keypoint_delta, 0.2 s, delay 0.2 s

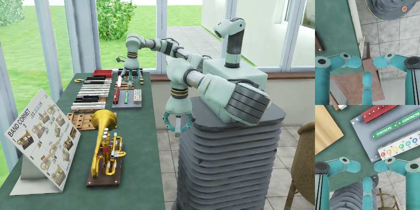R -159 557 1509, -11 99 1, 79 8 60, 28, tips 0 -22 133, 19 10 133, -19 11 132. L 77 518 860, 0 100 0, 91 0 41, 26, tips 0 21 133, 18 -10 133, -18 -10 133. Base. Camera 735, 0 43 90, 100 0 0

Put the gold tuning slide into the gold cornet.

R500500501495500496503501502t500501500i500499500m500500500 L499500501497500497505500501t500500500i500500500m500500500 B489383579
